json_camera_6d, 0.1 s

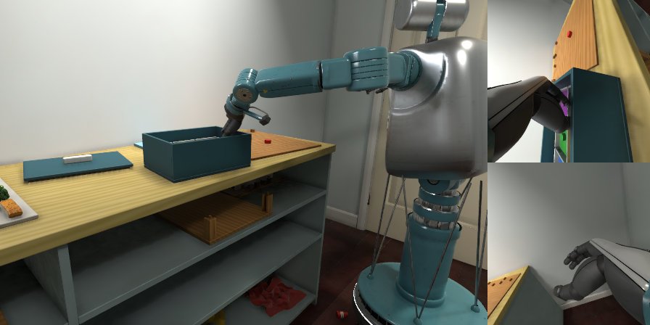R 669 -369 1608, -84 49 -24, -40 -25 88, 48, tips 15 15 124, 24 78 126, 6 78 125. L -68 -60 949, -51 81 29, -8 29 -95, 11, tips 15 -29 124, 15 -66 125, 6 -45 63. Base. Camera 1068, 2 -96 -27
{"right": {"position": [0.669, -0.369, 1.608], "rotation": [-0.375, -0.832, -0.409, -0.398, -0.254, 0.881], "gripper": 0.048, "thumb": [0.015, 0.015, 0.124], "index": [0.024, 0.078, 0.126], "middle": [0.006, 0.078, 0.125]}, "left": {"position": [-0.068, -0.060, 0.949], "rotation": [0.855, 0.512, 0.086, -0.080, 0.294, -0.953], "gripper": 0.011, "thumb": [0.015, -0.029, 0.124], "index": [0.015, -0.066, 0.125], "middle": [0.006, -0.045, 0.063]}, "base": [0.000, 0.000, 0.000]}

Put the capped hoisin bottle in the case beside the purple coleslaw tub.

{"right": {"position": [0.669, -0.369, 1.608], "rotation": [-0.375, -0.832, -0.409, -0.398, -0.254, 0.881], "gripper": 0.049, "thumb": [0.015, 0.015, 0.124], "index": [0.024, 0.078, 0.126], "middle": [0.006, 0.078, 0.125]}, "left": {"position": [-0.068, -0.054, 0.951], "rotation": [0.854, 0.513, 0.086, -0.080, 0.293, -0.953], "gripper": 0.000, "thumb": [0.016, -0.041, 0.121], "index": [0.017, -0.053, 0.122], "middle": [0.006, -0.045, 0.063]}, "base": [0.000, 0.000, 0.000]}
